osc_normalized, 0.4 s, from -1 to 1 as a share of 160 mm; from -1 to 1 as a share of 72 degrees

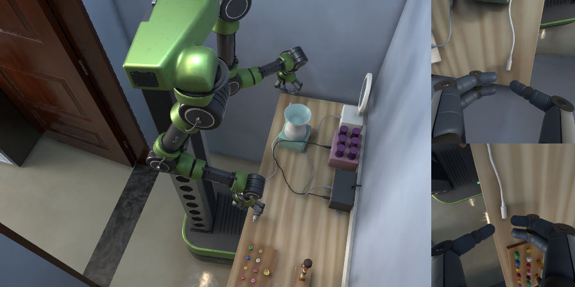R 193 -227 879, 24 -5 -97, 95 -19 24, 24, tips 0 -21 129, 12 20 130, -12 20 131. L 317 395 921, 24 -5 -97, -94 22 -25, 18, tips 0 18 129, 12 -17 131, -12 -17 131. Base. Camera 282 -830 2318, -17 53 -83, 98 16 -10

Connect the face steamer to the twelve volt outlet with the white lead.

[0.000, 0.000, 0.000, 0.000, 0.000, 0.000, 0.62, 0.000, 0.000, 0.000, 0.000, 0.000, 0.000, 0.000, 0.000, 0.000, -0.005, 0.007, -0.009, 0.001, 0.000, 0.005, 0.70, 0.000, 0.000, 0.000, 0.000, 0.000, 0.000, 0.000, 0.000, 0.000, 0.000, 0.000, 0.000]
